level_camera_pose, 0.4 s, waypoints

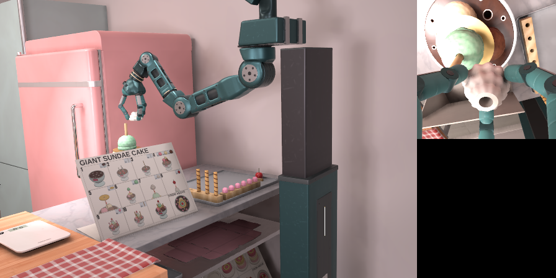R -319 194 1828, 0 100 -1, 100 0 -2, 49, tips 0 -32 152, 27 16 152, -30 17 152. Base. Camera 563, -1 16 99, 100 4 0
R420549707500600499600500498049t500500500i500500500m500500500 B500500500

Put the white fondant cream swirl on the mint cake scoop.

R410549704500600501600500498034t500504499i494496498m505497499
